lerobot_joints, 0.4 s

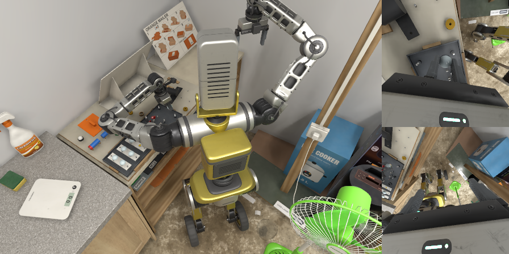R joints 164 43 -122 89 -39 115 -137, 317 -250 438, 0 0 -100, 0 -100 0, 110. L joints 71 48 -65 118 -94 93 -12, 393 139 99, 4 -21 -98, -98 -20 0, 28. Torso joints 378. Base. Camera -552 229 1088, 61 -13 -78, -27 -96 -6
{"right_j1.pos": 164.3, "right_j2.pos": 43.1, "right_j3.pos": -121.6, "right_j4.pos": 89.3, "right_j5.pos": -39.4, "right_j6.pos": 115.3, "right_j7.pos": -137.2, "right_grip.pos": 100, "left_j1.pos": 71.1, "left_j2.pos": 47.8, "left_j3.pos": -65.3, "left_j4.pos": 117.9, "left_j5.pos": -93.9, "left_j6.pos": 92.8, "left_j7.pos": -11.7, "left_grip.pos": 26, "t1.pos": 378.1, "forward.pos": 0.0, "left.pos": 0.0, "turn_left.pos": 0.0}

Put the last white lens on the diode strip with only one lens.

{"right_j1.pos": 164.4, "right_j2.pos": 43.1, "right_j3.pos": -121.6, "right_j4.pos": 89.3, "right_j5.pos": -39.4, "right_j6.pos": 115.3, "right_j7.pos": -137.2, "right_grip.pos": 100, "left_j1.pos": 64.5, "left_j2.pos": 74.4, "left_j3.pos": -59.2, "left_j4.pos": 131.9, "left_j5.pos": -83.3, "left_j6.pos": 89.2, "left_j7.pos": -37.4, "left_grip.pos": 0, "t1.pos": 378.1, "forward.pos": 0.0, "left.pos": 0.0, "turn_left.pos": 0.0}
